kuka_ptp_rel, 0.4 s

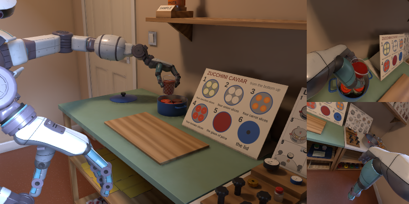R joints 50 135 -39 135 84 -17 41, 491 -490 186, 0 0 -100, 100 0 0, 119, tips 21 -14 152, 30 130 154, 6 130 155. L joints 129 70 -102 87 112 -32 31, 861 423 162, 14 -65 -75, -98 -20 0, 58, tips 21 -16 153, 29 -94 154, 5 -96 154. Torso joints 334. Base. Camera 608 -1015 543, 11 94 -32, 99 -12 0

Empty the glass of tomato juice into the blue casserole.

R: PTP_REL {A1 0.21, A2 0.39, A3 0.04, A4 -0.03, A5 1.21, A6 0.16, A7 -0.99}
L: PTP_REL {A1 -2.26, A2 1.09, A3 3.47, A4 -6.87, A5 7.27, A6 -4.56, A7 -11.31}
L: GRIP(43.9)
L: SET_thumb({thumb_x -0.8, thumb_y -1.2, thumb_z 0.0})
SET_torso({t1 -2.9})
